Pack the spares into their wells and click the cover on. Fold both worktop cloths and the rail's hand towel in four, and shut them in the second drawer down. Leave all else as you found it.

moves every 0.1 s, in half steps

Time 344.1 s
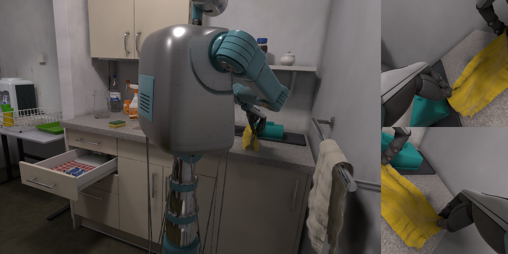C515 R585579543504600500600496498000t514534625i521548625m503548626e576527473 L591579593503600499403503523000t514460625i521454624m504450626e496530594

R510460498498486502500 L489462498500488500500
R514462496498484502500 L487462496500484500500
R515464494500482500500e533472480 L485464492500480500500
R517466491500478500500e541462477 L480466491500478500500
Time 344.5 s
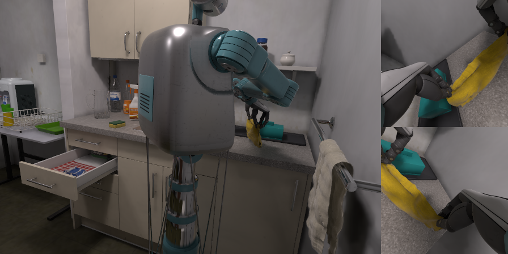C515 R588570542503600500599497511000t514534625i521548625m503548626e582522469 L588570592504600500401504510000t514460625i521454624m504450626e492528596

R519468491500476500500e538466474 L478468489500478500500
R517472491500478500500 L480474489500478500500
R515478494500482500500 L485478492500482500500
R510488496 L491488495
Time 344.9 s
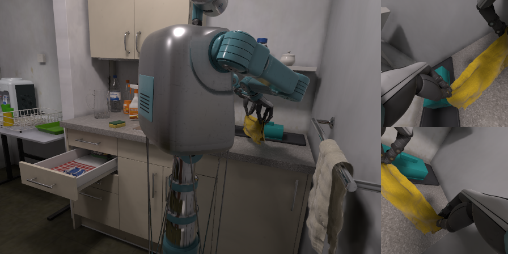C515 R592565540503600500597497525000t514534625i521548625m503548626e589516464 L584565590504600501400504496000t514460625i521454624m504450626e487527598

hold
hold
hold
L500500500500498500500
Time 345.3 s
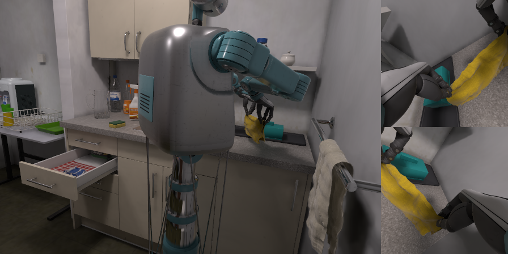C515 R592565540503600500597497525000t514534625i521548625m503548626e589516464 L584565590503600501400503496000t514460625i521454624m504450626e487527598

hold
hold
hold
hold
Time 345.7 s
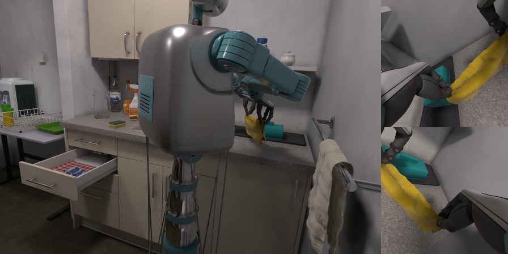C515 R592565540503600500597497525000t514534625i521548625m503548626e589516464 L584565590503600501400504495000t514460625i521454624m504450626e487527598

B500501504
B498503516
B496506532
B495508546
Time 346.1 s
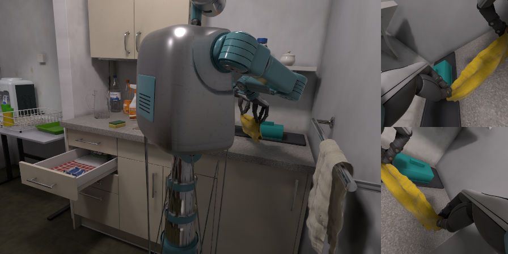C515 R586565547503600501595497532000t514534625i521548625m503548626e588516469 L575565597503600501401503488000t514460625i521454624m504451626e480527598

B494510557
B493512564
B492512568
B492512568
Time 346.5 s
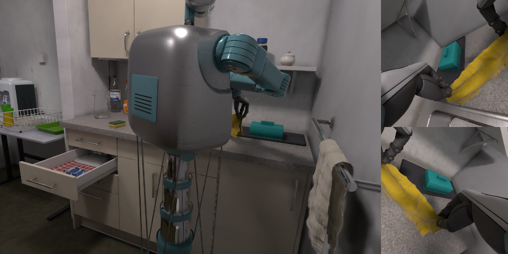C515 R564565567503600501587497550000t514534625i521548625m503548626e583516490 L543565613503600501405504468000t514460625i521454624m504451626e451527596

B493511564
B494510556
B495508544
B497505531
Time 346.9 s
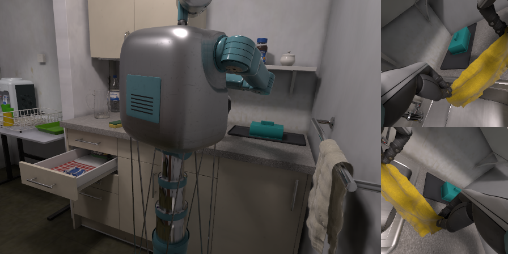C515 R544565580503600501577497563000t514534625i521548625m503548626e574516508 L516565622503600502411504454000t514459625i521454624m504451626e426527589

B499503516
hold
hold
hold
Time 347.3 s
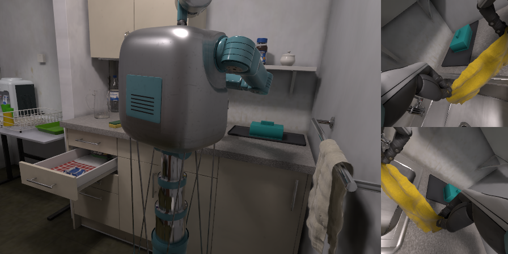C515 R542565581503600502576497564000t514534625i521548625m503548626e573516511 L514565623503600502412503452000t514459625i521454624m504451626e423527588

hold
hold
hold
hold
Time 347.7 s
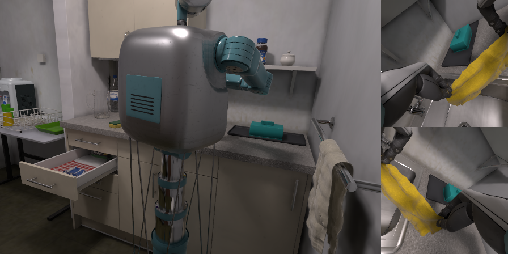C515 R542565581503600502576497564000t514534625i521548625m503548626e573516511 L514565622503600502412503452000t514459625i521454624m504451626e423527588

hold
Re495516497
Re486546488
R498500500e475568482
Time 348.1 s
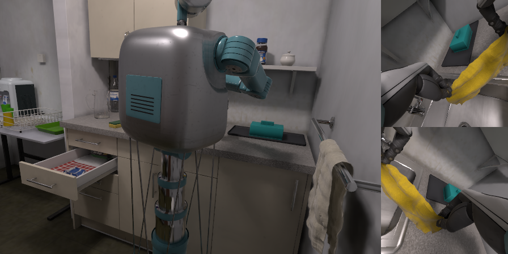C515 R542565581502600502576497565000t514534625i521548625m503548626e571520510 L514565622503600502412503452000t514459625i521454624m504451626e423527588

Re466570479
Re458566480
Re454562479
Re448558480
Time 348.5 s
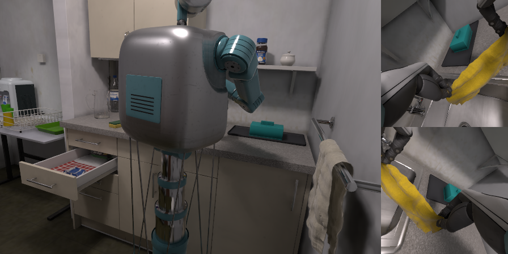C515 R542565581502600501576497564000t514534625i521548625m503548626e563534506 L514565622503600502412504452000t514459625i521454624m504451626e423527588

Re442554481
Re445544485
hold
R500500500
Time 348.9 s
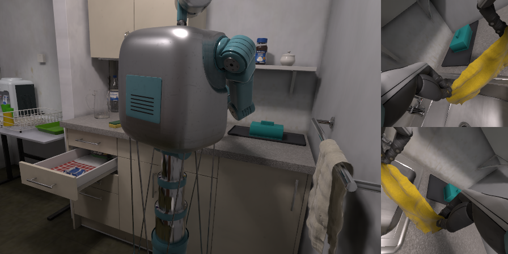C515 R542565581502600501576497565000t514534625i521548625m503548626e553543503 L514565622503600502412504452000t514459625i521454624m504451626e423527588

hold
hold
hold
hold
R516500497500498500500 L511500494500498500500
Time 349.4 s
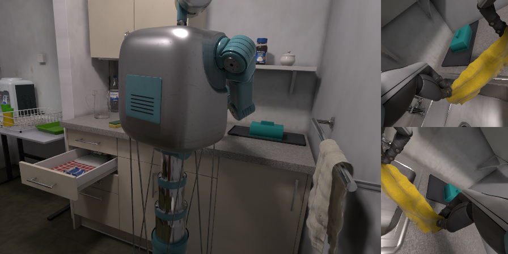C515 R542565581503600502576497565000t514534625i521548625m503548626e553543503 L514565622503600502412504452000t514459625i521454624m504451626e423527588

R534502495500496500500e541492489 L526502488500496500500
R549502492500492500500e566484485 L540502481500492500500
R559502488500490500500e567486477 L547502480500490500500
R563504488500490500500e556494471 L551502478502492500500
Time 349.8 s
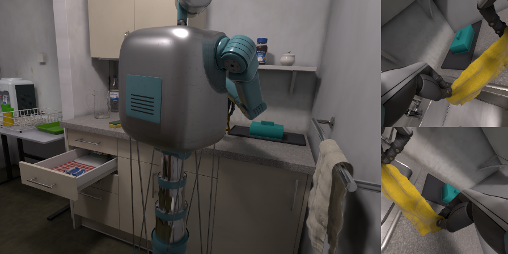C515 R553565579503600502572497569000t514534625i521548625m503548626e564541499 L522565619503600502415504447000t514459625i521454624m504451626e429530588

R563502488502490500500 L551504478502492500500
R563504488502490500500 L551504476500490498500
R563504488500492500500 L551502478500490498500
R563504490500492500500 L551502478500490500500
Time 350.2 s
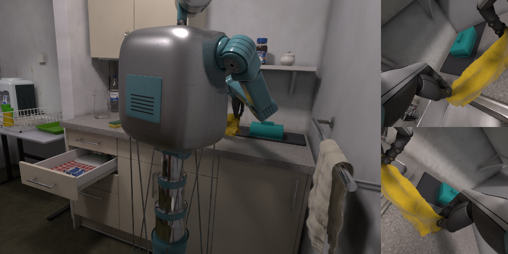C515 R566566576503600503568496574000t514534625i521548625m503548626e574541492 L533566614503600503419504442000t514459625i521454624m504451626e440533587

R563502490500490500500 L549504476500490500500
R565502488500490500500 L549504476502490500500
R565502488502490500500 L551504476502492500500
R563504488502490500500 L551502478500492500500
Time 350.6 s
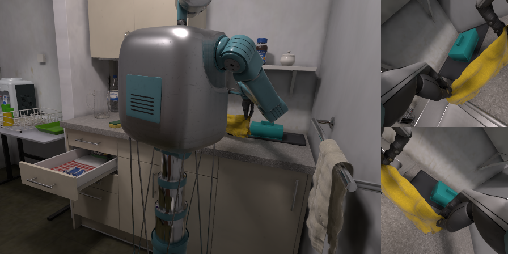C515 R580567574503600504562495579000t514534625i521548625m503548626e581540485 L544567609503600503423504436000t514459625i521454624m504451626e451535585

R563504488500490500500 L551502478500490498500
R563504488500492500500 L549504478502490498500
R563504488502492498500 L549504478502490500500
R563504488502490498500 L551502478500490500500
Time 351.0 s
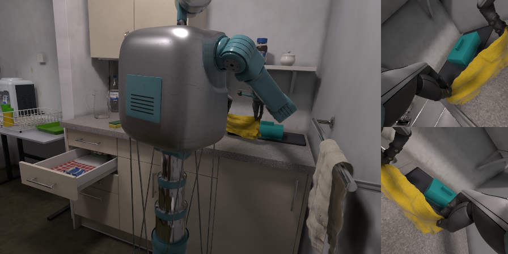C515 R593568571503600504556495582000t514534625i521548625m503548626e587538479 L555568604503600504428505431000t514459625i521454624m504451626e462535581

R561504488500490500500 L549502478500492500500
R551500492500492500500 L540504481500494500500
R536500494 L526502488502494500500
R518500497500498500500 L513500494
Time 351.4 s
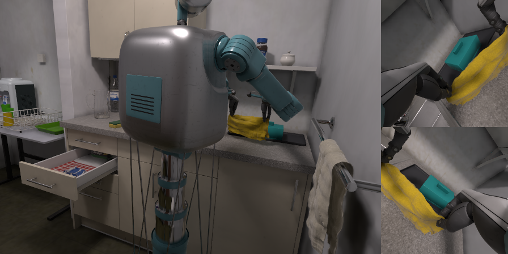C515 R603568569503600504552495585000t514534625i521548625m503548626e591536475 L562568600503600504432505427000t514459625i521454624m504451626e471534577

R506500499 L504500497
hold
hold
hold
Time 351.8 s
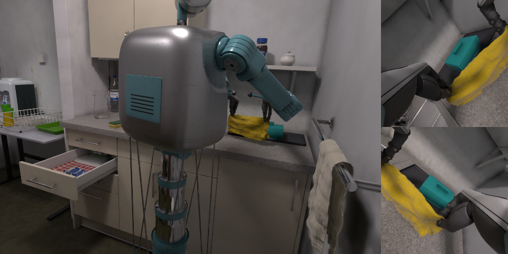C515 R603568569503600504552495585000t514534625i521548625m503548626e591535475 L562568600503600505432505427000t514459625i521454624m504451626e472534577

R498500500e488512502
Re473528506
Re461538512
Re458538513
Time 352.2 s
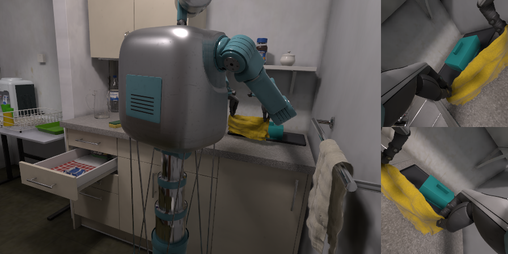C515 R603568569503600504552495585000t514534625i521548625m503548626e586540476 L562568600503600505432505427000t514459625i521454624m504451626e472534577

Re456536515
Re458530517
hold
hold
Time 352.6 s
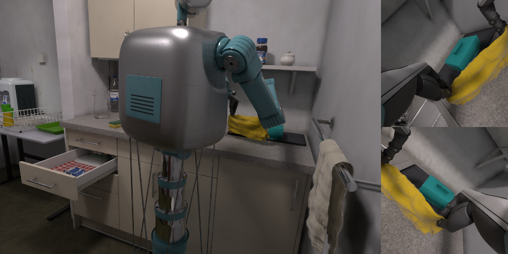C515 R603568569503600504552495585000t514534625i521548625m503548626e579546479 L562568600503600505432506427000t514459625i521454624m504451626e472535577

hold
R500500500
hold
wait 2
R497512496506500497500 L497512496503500495500e488504502
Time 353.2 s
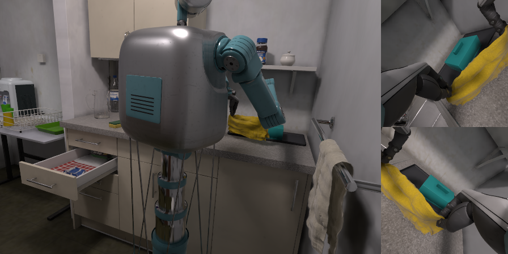C515 R603568569503600504552495585000t514534625i521548625m503548626e579546479 L562568600503600505432506427000t514459625i521454624m504451626e472534577

R494524491509500492500 L495524493507500493500
R490532487513500490500 L492532489511500490500
R490534487513500490500 L492532487513500490500
R492534487513500490500 L492532487513500490500
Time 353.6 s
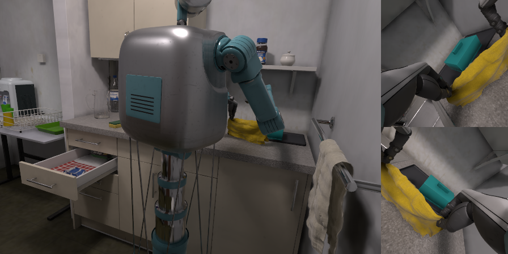C515 R602574567509599512551485584000t514534625i521548625m503548626e576551472 L561574598510599511432515428000t514459625i521454624m504451626e467539575

R492532485513498490500 L490532487513500490500
R487530482513500492500 L487530482513500490500
R484528478511500492500 L484528478511500492500
R482524477509500492500 L482524477509500494500
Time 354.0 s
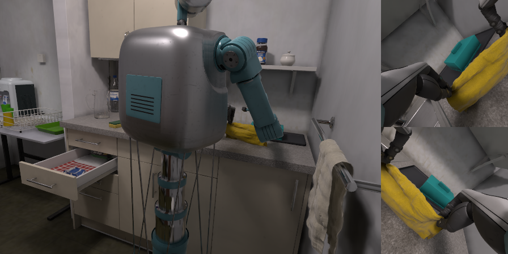C515 R599580564516596521550474583000t514534625i521548625m503548626e571556463 L559580595517597520434526430000t514459625i521454624m504451626e461545572

R482520475509500494500 L482520475507500495500
R480518475509500494500 L479518473507500495500
R480518475507500495500 L479518473507500495500
R482520475505500495500 L480520475507500495500
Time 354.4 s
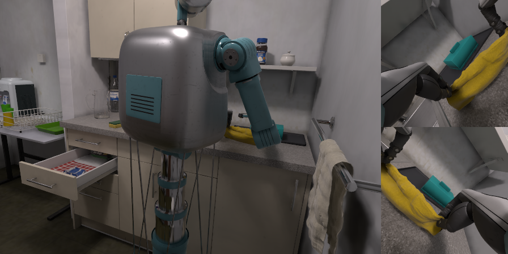C515 R595584559520594527548467581000t514534625i521548625m503548626e567560455 L555584590520595525435532432000t514459625i521454624m504451626e456549569

R482520475505500495500 L482520475505500495500
R482520475 L482520475504500497500
R482520475502500498500 L482518475504500497500e481510493
R482518475504500497500 L480520477
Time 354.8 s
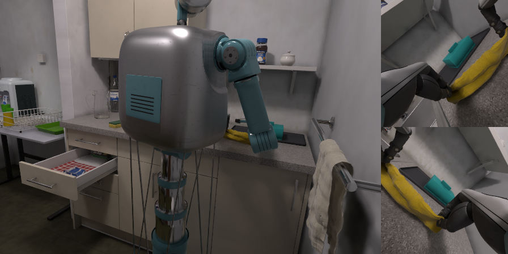C515 R592588554522593530547463580000t514534625i521548625m503548626e562562448 L551588584523593529436537433000t514459625i521454624m504451626e451553566

R480520475 L480518477502500500500
R480520475502500500500 L482518475502500498500
R482520475502500500500 L482520475
R482520475502500498500 L482520475502500498500
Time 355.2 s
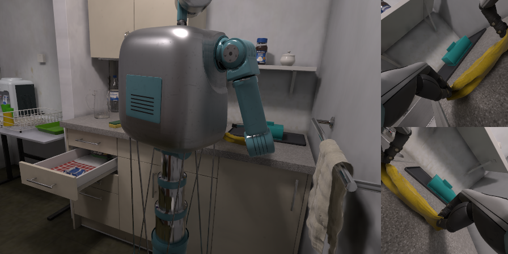C515 R588592549523592531547461579000t514534625i521548625m503548626e558563441 L547592580524592530436538433000t514459625i521454624m504451626e447555564

R482518475502500498500 L482518475504500499500
R480518477504500497500 L482520475504500499500
R482520477 L482520475
R482520475 L480518475502500498500
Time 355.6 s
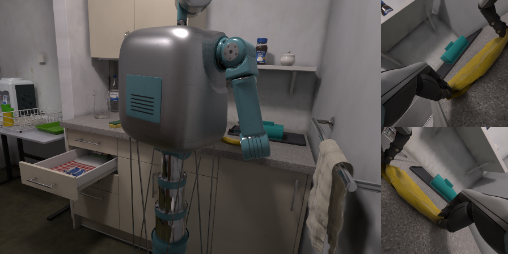C515 R583596543525591533546459578000t514534625i521548625m503548626e552564435 L543596574525591532437540434000t514459625i521454624m504451626e443558560

R482518475502500500500 L480518477502500498500
R482516477 L484516478
R485514480 L487514480e491502493
R492508489 L492508487e496500499
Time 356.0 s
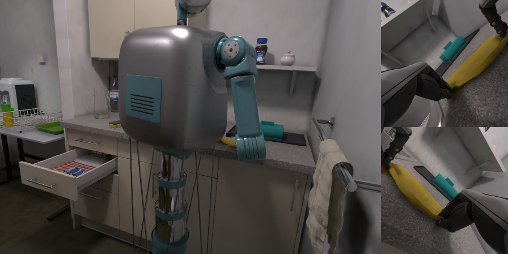C515 R580600538525591534546458578000t514534625i521548625m503548626e547563430 L539600569526591532437542434000t514459625i521454624m504451626e440559557

hold
hold
hold
Rt503523491m502492495 Lt503477490
Rt503514495i500496498m501500497 Lt502487494i499503498m500500498
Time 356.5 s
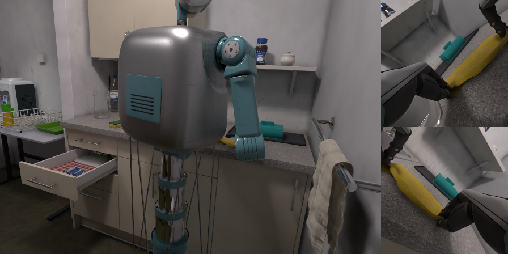C515 R580600538525591534546458578000t514534625i520548625m504548626e547563430 L539600569526591532437541434000t514459625i521454624m504451626e440559557

Rt502497499i501516503m500516501 Lt501507499i501486502m500485500
Rt501486500i500525501m499528501 Lt501521500i501473502m500475501
Rt501482501i500527501m500523500 Lt501524500i501477501m501480500
Rt500487500i500519498 Lt500517500i500484499m500486499
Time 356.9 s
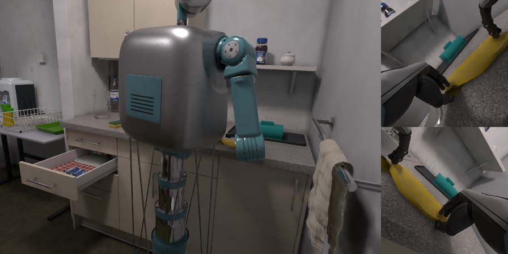C515 R580600538525591534546458578031t515524625i521568627m504572627e547563430 L539600569526591532437541434030t515475625i522431627m504430626e440559557

Ri500508499 Lt500506500m500495499
Rt500497500i500501499
hold
Rt500497501
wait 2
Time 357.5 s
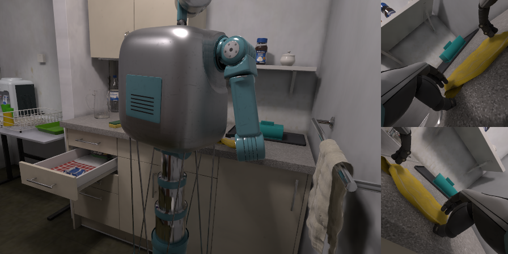C515 R580600538525591534546458578040t515519625i521575625m504575625e547563430 L539600569526591532437541434042t515482625i522425625m504425625e440559557

hold
Rt500497500
R498500500t500496500 L500498500
R495490495 L495488497
R495478493 L493476493
R497466496498500500500t500501500 L492468491498504502500
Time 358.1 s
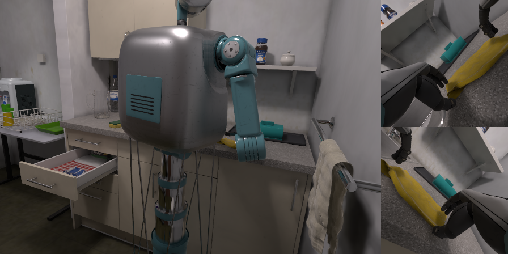C515 R579597537525591534546458578044t515516624i521575625m504575625e547563429 L538597568526591532437541435042t515482625i522425625m504425625e439559558

R501462504493500505500 L495464493495506505500
R509464517487498510500 L500466502487510510500
R517468528484496513500 L505468507484514515500
R522472533482496513500t500501500 L508470511481518517500
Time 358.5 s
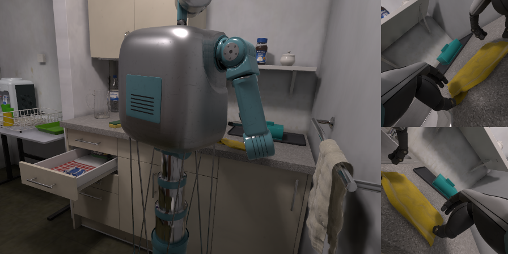C515 R581590541518595525548469582042t515518625i521575625m504575625e555562434 L538590568520595522428530437042t515482625i522425625m504425625e439556562

R521474531482498513500 L508470511481520517500
R517476528486498512500 L508472509482518515500
R512480522487498510500 L505478507486514512500e516474536
R508488513493498505500 L503488504e512482522
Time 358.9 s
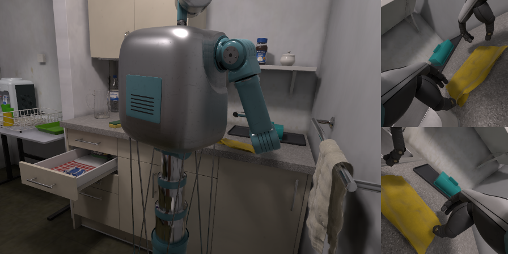C515 R584585545510598515548482586042t515518625i521575625m504575625e564561446 L539585569512599509419515444042t515482625i522425625m504425625e442551571

L502496502496502503500e505492507
hold
hold
hold
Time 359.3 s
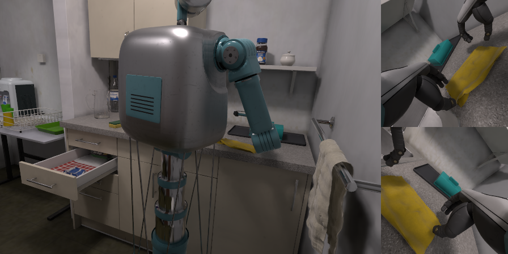C515 R584585546509598515548482586042t515518625i521575625m504575625e565561447 L539585569512599508419514444042t515482625i522425625m504425625e443550572

L500500500
R500500502 L500500500500502500500
R499500504500498502500 L502500500500508502500
R500500510498496502500 L506502499500516502500
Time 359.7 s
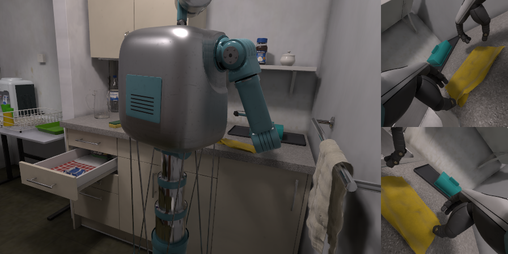C515 R584585546508599515547483586042t515518625i521575625m504575625e565561447 L539585569511599507416513447042t515482625i522425625m504425625e443549572

R502502514496496501500 L510504498501524504500
R501502518496496501500 L510504498499530504500
R499502518496494503500 L512504498499534504500
R499500520496494503500 L514504498499536504500
